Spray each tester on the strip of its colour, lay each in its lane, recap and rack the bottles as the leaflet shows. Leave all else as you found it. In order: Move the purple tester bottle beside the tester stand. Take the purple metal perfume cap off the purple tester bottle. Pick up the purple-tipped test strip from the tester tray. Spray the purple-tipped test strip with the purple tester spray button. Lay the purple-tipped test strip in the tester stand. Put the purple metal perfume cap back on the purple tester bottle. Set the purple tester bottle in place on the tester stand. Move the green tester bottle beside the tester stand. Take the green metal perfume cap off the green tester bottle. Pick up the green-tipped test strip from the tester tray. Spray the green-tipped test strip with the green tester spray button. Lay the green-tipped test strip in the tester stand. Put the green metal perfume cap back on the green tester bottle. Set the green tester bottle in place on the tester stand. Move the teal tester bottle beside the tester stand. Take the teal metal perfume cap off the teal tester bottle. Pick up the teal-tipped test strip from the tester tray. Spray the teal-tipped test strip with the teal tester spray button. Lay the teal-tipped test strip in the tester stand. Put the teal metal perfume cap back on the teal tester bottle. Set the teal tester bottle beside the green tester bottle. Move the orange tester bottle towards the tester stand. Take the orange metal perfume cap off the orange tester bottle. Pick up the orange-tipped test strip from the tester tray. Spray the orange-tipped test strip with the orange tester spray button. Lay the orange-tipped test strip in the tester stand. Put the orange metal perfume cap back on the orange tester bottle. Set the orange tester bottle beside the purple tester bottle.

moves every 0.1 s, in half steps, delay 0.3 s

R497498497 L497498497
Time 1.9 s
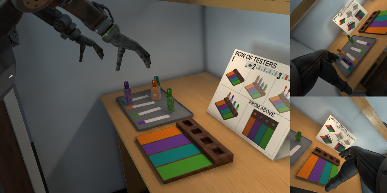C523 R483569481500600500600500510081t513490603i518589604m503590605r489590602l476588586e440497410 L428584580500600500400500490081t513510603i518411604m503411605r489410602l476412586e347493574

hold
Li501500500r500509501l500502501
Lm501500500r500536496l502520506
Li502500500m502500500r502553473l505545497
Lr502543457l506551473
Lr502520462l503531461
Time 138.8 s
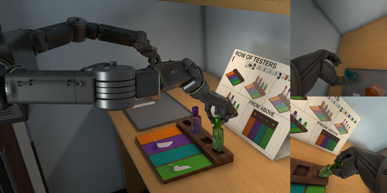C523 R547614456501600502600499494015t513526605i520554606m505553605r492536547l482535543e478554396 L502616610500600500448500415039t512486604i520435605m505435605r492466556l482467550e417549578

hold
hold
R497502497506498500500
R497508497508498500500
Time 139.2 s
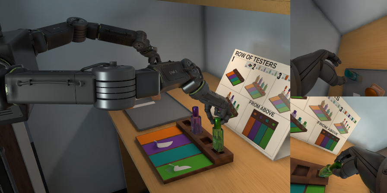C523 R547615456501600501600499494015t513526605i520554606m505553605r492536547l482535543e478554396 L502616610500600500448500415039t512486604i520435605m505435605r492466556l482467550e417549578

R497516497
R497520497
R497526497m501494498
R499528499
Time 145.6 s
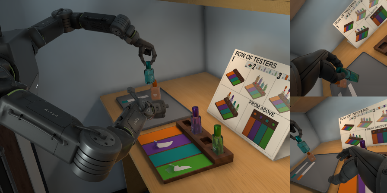C523 R494621498472548583595501532056t512505605i520573606m505574605r492534556l482533550e462591383 L494590551500600503402501480015t513476604i520450605m506447606r492464547l482465543e405538582

L481500370500548500500
L482506378500548500500
L484514395499546501500t499487496i500503499m499511495
L488538419499538501500e543504476
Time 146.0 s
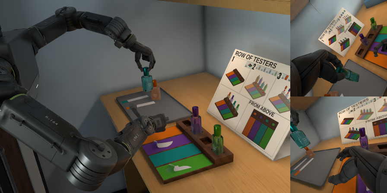C523 R494632498471547583595500533056t512505605i520573606m505574605r492534556l482533550e459596385 L491590530500600504400500507015t513476604i520450605m506447606r492464547l482465543e412535579

L492568447499528501500
L495598472
L496618487
R499500501 L496624496
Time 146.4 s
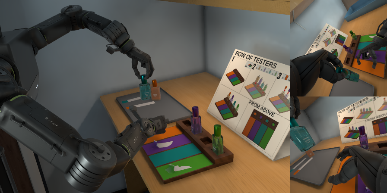C523 R494633498471547583595500532056t512505605i520573606m505574605r492534556l482533550e459596385 L489594513501600504405500532015t513476604i520451604m505447606r492464547l482465543e420536575

R497502506 L496620498
R491508517e500502508 L496602498e517556489
R487516531e494518532 L497580497e515542489
R483524543e490526545 L497554500
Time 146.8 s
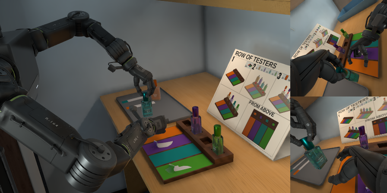C523 R494633498471547583595500532056t512505605i520573606m505574605r492534556l482533550e459596386 L489613511500600503407499536015t512476604i520451604m505447606r492464547l482465543e424546574

R480528552 L499532499
R480526549
R483520538
R489512524 L499500499
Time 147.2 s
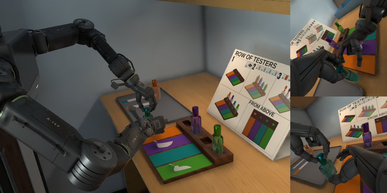C523 R492636504471547583595500533056t512505605i520573606m505574605r492534556l482533550e458600392 L489627511500600503407499536015t512476604i520451604m505447606r492464547l482465543e425552573

hold
hold
hold
L499500499t500490498i499502500m499508497
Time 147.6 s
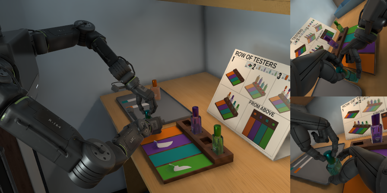C523 R489640510471547583595500533056t512505605i520573606m505574605r492534556l482533550e456603397 L489628511501600503407499536015t512476604i520451604m505447605r492464547l482465543e426553573

Lt500497499i500501500m500503499
L497502500t500501500i500499500m500499500
Lt500501500i500498500
L499504501t500501500i500497500m500498500
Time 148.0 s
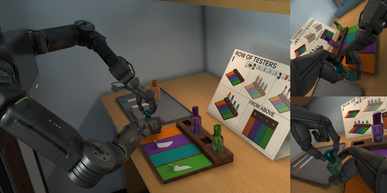C523 R490640510471547583595500532056t512505605i520573606m505574605r492534556l482533550e456603397 L489628511501600503407500536015t512476604i520451605m505447605r492464547l482465543e426553573

L500504500t500499500i500501501m500501500r500502508l501502507
L500506503i500503501m500501500
Rt500502500i500499500m500497500 L500506503i500504500
R497500500t500504500i500496500m500495500 Li500506500l500500502
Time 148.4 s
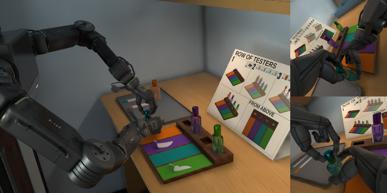C523 R490640510471547583595500532056t512505605i520573606m505574605r492534556l482533550e456603397 L489629511501600503407499536019t512479604i520449605m505445606r492464547l482465543e425553573

Rm500495500 Lt501493499i499503499m500503499
R497502500t500504500i500496500m500495500 Lt501488497i499504498m500505498r500500498l500500498
R497500500t500503500i500496500m500495500 Lt501487497m500505498
Rt500504500i500495500m500495500 Lt501487497i499505498m500506498r500500498
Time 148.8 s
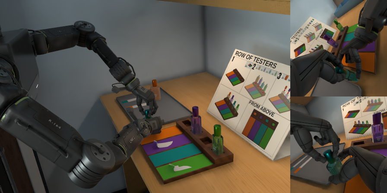C523 R489640510471547583595500532050t513507605i520571606m505570605r492534556l482533550e456603397 L489630511501600503407500536017t512479604i521453606m505446606r492466555l482467550e425554573

Rt500504500i500495500m500495500 Lt501486496i498506498m500508497r500500498l501500498
Rt500504500i500499500m500501500 Lr500500498
Rt500504500m500501500 Lr500500498l501500498
Rt500504500 Lr500500498l500500498
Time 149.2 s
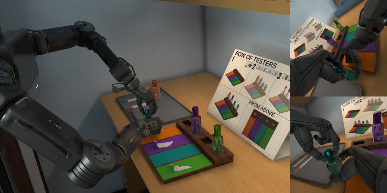C523 R489640510471547583595500532042t513511605i520566606m505565605r492534556l482533550e455603398 L489630512501600503407499536014t513476604i520453605m505446605r492466553l482467548e425554573

Rt500505500 Lr500500498
Rt500505500 Lr500500498l500500498
Rt500503499i500497499m500498499 Lr500499498l500499498
Rt501511498i499493499m500494499r500500498l500500498 L497496497
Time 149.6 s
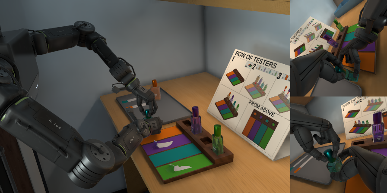C523 R489640510471547583595500532038t513516605i520567606m505566605r492534556l482533550e455603398 L489630512501600503407499536014t513476604i520453605m506447605r492466550l483467546e425554573

Rt501518495i499489498m500490497 L497490497
Rt501521494i499489498m500490497r500500497l501500498 L499482499
Rt501521494i499489498m500490497l501500498 L499472499r499499499l500499499
Rr500500498 L499458499t501484495i499507497m499509496
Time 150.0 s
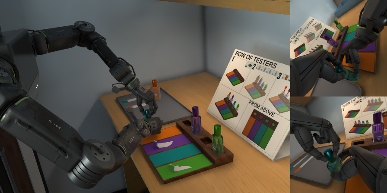C523 R489640511471547583595500532035t513517605i520566605m505565605r492534555l482533549e455603398 L489629511501600503407499536014t513476604i520453605m506447605r492465548l482466544e425553573

Rr500500498l500500498 L497450497t501486496i499505498m499508497
Rt502521494m499490498r500500498l500500498 L497454497r500499499
L499462499
Rr500500498l500500498 L499476499
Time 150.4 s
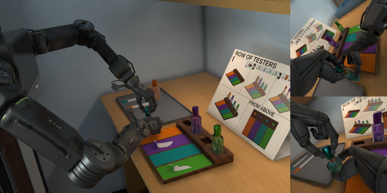C523 R489640511471547583595500532034t512518604i520565605m506564605r492533552l483533547e455603398 L489625511501600503407500536014t512476604i520453605m505447605r491465547l482465543e424550574

hold
hold
Rr499501499l500501499
hold
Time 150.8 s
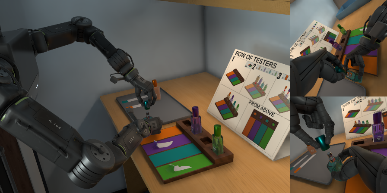C523 R489640511471547583595500532034t512518604i520565605m505564605r492533550l482533545e455603398 L489619511501600503407500536014t512476604i520453605m505446606r492464547l482465542e424548574

hold
R499498496t501511498i500494500m500495499 Lt500488496
Rt501500500i500499500m500499500r501499500l500499500 Lt500489497i500504499m500507497
Rt500499500i500501500m500501500
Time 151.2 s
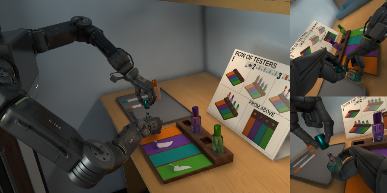C523 R489640511471547583595500532034t512518604i520565605m505564605r491534548l482534544e455603398 L489619511501600503407500536014t512476604i520453605m505446606r492464547l482465542e424548574

Rt500499500i500502500m500502500 Lt500490497i499503499
R499496496t500499500i500502500m500502500
R499494493t500498500i500503500m500503500
R505488482t500490500i500508500m500508500r499500503l500500501
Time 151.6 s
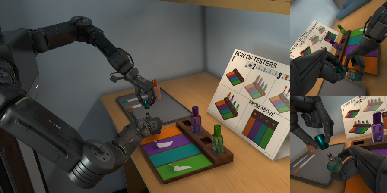C523 R489640510471547583595500532037t512516605i520566605m505566605r492533548l482533544e455603397 L489619511501600503407500536014t512476604i520453605m505446606r492464547l482465542e424548574

R508482468t501490500m500507500l500501503
R515472451499500499500i500503500m500504500r499501505l500500503
R518466440497498497500t500505500i500497500m500496500r500501505l501499505 L497492497
R518464437488494492500t500505500i500496500 L499480496
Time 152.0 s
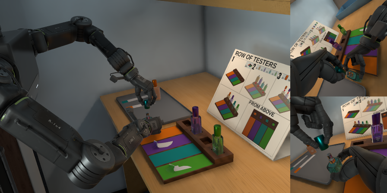C523 R490639509471547583595500532049t512510605i520572606m505572605r492533550l482533544e456602395 L489619511501600503407500536014t512476604i519453605m505446605r492464547l482465542e424548574

R517464438479490486500i500496500m500495500r500500502 L500468489501496499500e509480492
R515464440470486482500t500504500i500495500m500495500e553400457 L507472469504488499500
R514466435464484479500i500495500m500495500e552388462 L512484448507478496500
R515464431463484477500t500503500i500495500m500495500e548378467 L520496427509468495500
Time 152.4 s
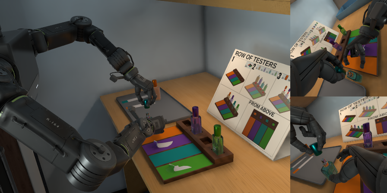C523 R493634499472551581594499534047t512511605i520571605m505570605r492534555l482532549e461594386 L489617511501600503407500536014t512476604i519453605m505446605r492464547l482465542e424547574

R514466430461484479500t500504500i500495500m500495500 L523508416509464495500
R514464430461484479500t500504500i500495500m500495500 L521530423509468495500
R514464430460482477500t500504500i500495500m500495500 L515558443507476496500t501487497i500504499m500508497
R513464431460482477500t500505500i500494500m500495500 L506590468t501486496i500505498m500509496
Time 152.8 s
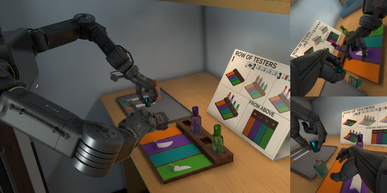C523 R496629488473569567591495542038t513514605i520565605m505564605r492534556l482532550e468576379 L492615503502600507403500523014t512476604i519453605m505446605r492464547l482465542e435546565

R513464434460482477500t500505500i500494500m501495500 L501610486501494499500
R513464434460482477500t500505500i500494500m501495500 L497608497i499504498e509564478
R513466434460482477500t500505500i500494500m500495500 L496594501
R511466433460482477500t500505500i500494500m500495500 L497568503
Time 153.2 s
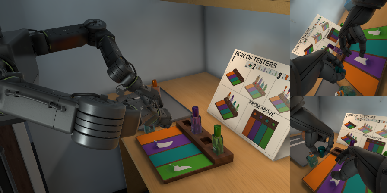C523 R499623475478585547585493552026t513519605i520558606m505557605r492534556l482532550e471558375 L495625493502599511401501510013t512476604i520453605m505446605r492464547l482465542e443556556

R510466434460484477500t500506500i500494500m500495500 L496546501
R510468440460484477500t500506500m500496500 L499526501
R508472447463484477500t500504499i500497499m500498499e490456493 Lt501491498i499501500m500507497
R507480461468486480500t500508497i499495498m500495498r500500499l500501499e494474497 L499504501
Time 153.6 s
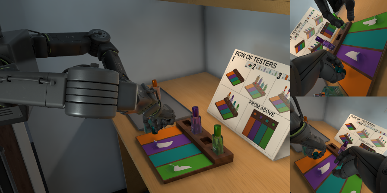C523 R501618463487596525579495561013t513525605i520551606m505551605r492534556l482532550e470543372 L495640493502599511400501509013t512476604i520453605m505446605r492464547l482465542e443564553

R504486475476490486500t500501500i500499500m500499500r501500500l500501500e497492497 Lt500493498m500505498
R502492487485494492500i500501501r500500501l500500501 Lt500497499i500501499m500502499
Rt500498501r500500501 L497498500t499500500i500500499m500499500
Ri500501500 Lt500501500i500499500m500499500
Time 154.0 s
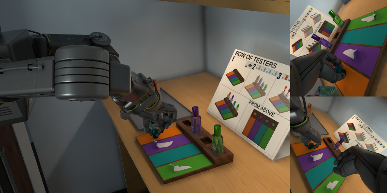C523 R503614454498600505573498568001t513533603i520546604m506546604r492534555l482533549e469537371 L495643493502599511400501510014t512476604i520452605m505446605r492464547l482465542e443565553

R497500500r500500499 Lt500502500i500498500m500498500
Lt500502500i500498500m500498500
Lt500504500i501494500m500496500r500501501l500500501
R497498500 Lt501503500i500491501m500497500l500501503
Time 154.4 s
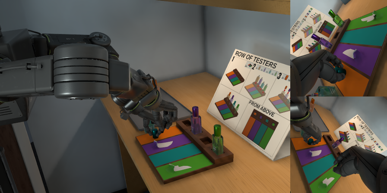C523 R504613453500600500572500569004t513531604i520547605m505547605r492534556l482533550e469537371 L495643493502599511400501510017t511478604i520451605m505444606r492464547l482465542e443565553

Lt501501500r500502505l500502505
Lr500501504l500501503
Li500498500l500500502
R497498503 L497500503r500500502l501500501
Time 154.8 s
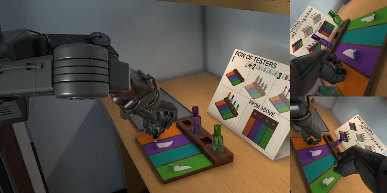C523 R504614453500600500572500569004t513531604i520548605m505547605r492534555l482533550e469537371 L495643493502599511400501510026t512481604i520444605m505441606r492465548l482466544e443565553

hold
Lr500500502l500500501
L499498501l500500501
Lr500500502l500500501
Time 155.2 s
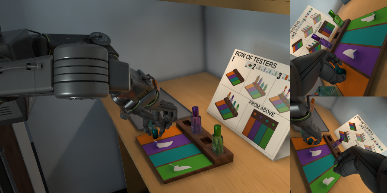C523 R504613453500600500572500569004t513531604i520548605m505547605r492534555l482533550e469537371 L494643494502599511400501510027t512480604i520441606m505441606r492466552l482467547e443565553

Ll500500501
Lr500500502l500500501
L497492500t500504500i500496500m500496500
L497478500l501500501
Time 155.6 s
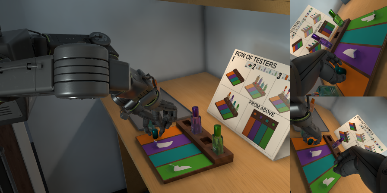C523 R504613453500600500572500569004t513531604i520548605m505547605r492534555l482533550e469537371 L494643494502599511400501510027t512480604i520441606m505441606r492466554l482467549e443565553

L497454500
L499430501e499454514
L499410501t501496500i500502500m500502500e499444514
L497398503t501491499i499505499m500505499r500500499l500500499e495438518
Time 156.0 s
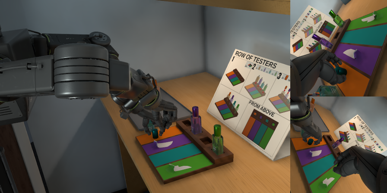C523 R504613453500600500572500569004t513531604i520548605m505547605r492534555l482533550e469537371 L494641494502599511400501510034t512483604i520438606m505437606r492466556l482467550e443563554

R496500504 L494404514500498500500t501498500i500502500m500501500r500501500l500501500e489440521
R494500514 L487422531500494500500t500501500m500501500l500500501
R489502532 L479450557497490500500l500500501
R483504559 L473474585497486500500
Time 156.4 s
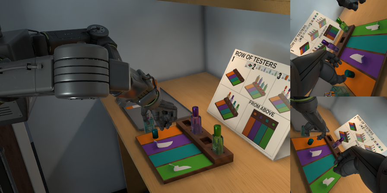C523 R504613453500600500572500569004t513531604i520548605m505547605r492534555l482533550e469537371 L494626494502599511400501510026t513479604i520440605m505440605r492466555l482467550e442553557

R477508584e532510573 L466490608496484501500r500499500
R470510606e537514596 L460498622496484501500
R467510620e535516609 L458500626496484501500
R464510629e531524619 L457500627497484500500
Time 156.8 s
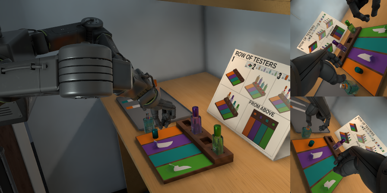C523 R502614459500600500572500569004t513531604i520548605m505547605r492534555l482533550e472538378 L491618504502599510400502504029t513481604i520440606m505440605r492467556l482467550e433549567

R464510629e522522621 L457498627497484500500
R464510629e513522624 L457498627497484500500
R465512625e505522621 L457500627497484500500
R465510622 L458498626497484500500
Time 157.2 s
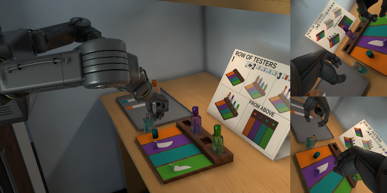C523 R497616480500600499572501569004t513531604i520548605m505547605r492534555l482533550e478541397 L484618526501600507400502494029t513481604i520440606m505440605r492466556l482467550e414549579

R469508608 L458498626499484501500
R475506585 L457498624499484501500
R482504557 L457498624497486500500
R490502531 L457498624497484500500
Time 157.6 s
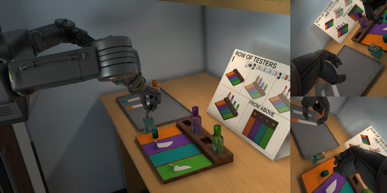C523 R491618501500600499572501569004t513531604i520548605m505547605r492534555l482533550e478545417 L477618547501600505401502485029t513481604i520440606m505440605r492466556l482467550e394550586

R495500513 L458498626497484500500
L458498626497484500500
L458498620497484500500
L462500612497484500500
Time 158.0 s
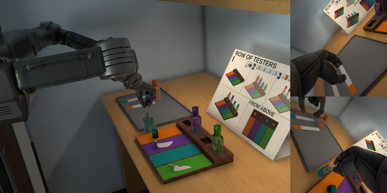C523 R489619512500600499572500569004t513531604i520548605m505547605r492534555l482533550e476547425 L470618569500600503403501476029t513481604i520440606m505440605r492466556l482467550e378551587

L468510592497486500500
L477530567497488500500
L486556540500492500500
L492582518
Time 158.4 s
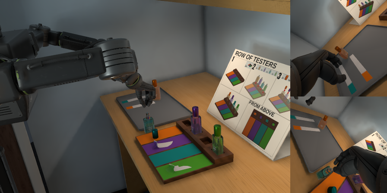C523 R489619512500600500572500569004t513531604i520548605m505547605r492534555l482533550e476547425 L464618590500600501406500467029t513481604i520440606m505440605r492466556l482467550e369552586

L496586504
L499572499
L499546496
L497522497
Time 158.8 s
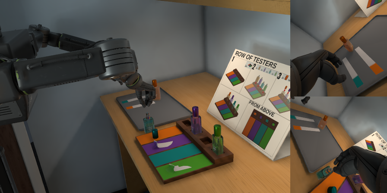C523 R489619512500600500572500569004t513531604i520548605m505547605r492534555l482533550e476547425 L461628597500600500407500463029t513481604i520440606m505440605r492466556l482467550e373553586

hold
hold
hold
hold
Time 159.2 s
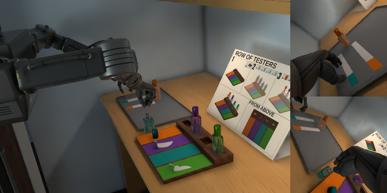C523 R489619512500600500572500569004t513531604i520548605m505547605r492534555l482533550e476547425 L461636597500600500407500463029t513481604i520440606m505440605r492466556l482467550e375553587

hold
hold
hold
L499498496
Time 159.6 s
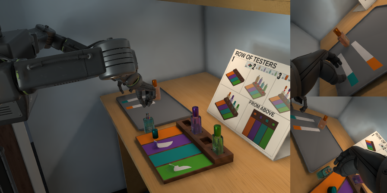C523 R489619512500600500572500569004t513531604i520548605m505547605r492534555l482533550e476547425 L461637597500600500407500463029t513481604i520440606m505440605r492466556l482467550e376553587

R499498496
L500498494
hold
R499500496
